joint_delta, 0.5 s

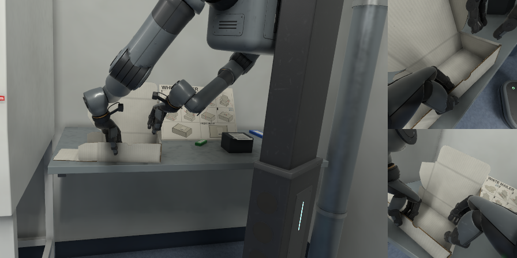R joints 44 26 -100 98 -5 -88 141, 447 21 937, 26 14 -95, 87 -46 17, 26, tips 16 26 124, 25 68 125, 6 69 125, -14 68 121. L joints 24 24 -38 68 58 -60 -27, 518 143 843, -33 5 -94, -58 77 25, 0, tips 19 -40 122, 24 -56 123, 6 -54 122, -13 -51 120. Torso joints 872. Base. Camera -469 832 1224, 64 -74 -22, -74 -67 8

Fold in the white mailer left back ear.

R499507557507595568457499t500500500i500499500m500500500r500500500 L495504498510497492504502t500502499i500498500m500498499r500499500 B500500500
